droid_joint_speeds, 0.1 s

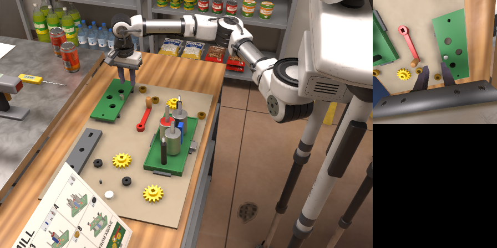R joints 59 96 -87 80 -84 94 -65, 801 -185 136, -1 1 -100, 100 -5 -1, 30. Torso joints 677. Base. Camera 372 836 938, 14 -72 -68, -98 -22 3

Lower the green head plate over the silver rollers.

[-0.23, -0.11, -0.10, -0.42, -0.10, -0.10, -0.32, 0.73, 0.000, 0.000, 0.000, 0.00]
